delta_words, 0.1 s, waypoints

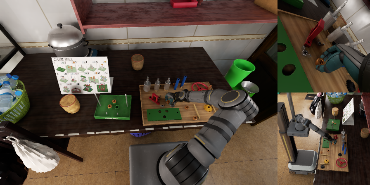R 225 770 515, 1 100 0, -44 0 90, 23, tips 13 19 105, 18 56 105, 3 55 106. Base. Camera 1542, 0 79 61, 100 0 0

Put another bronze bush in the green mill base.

R right 1 up 1 tipaway 0 close 17t501514497i500492498m501497498 B501500500
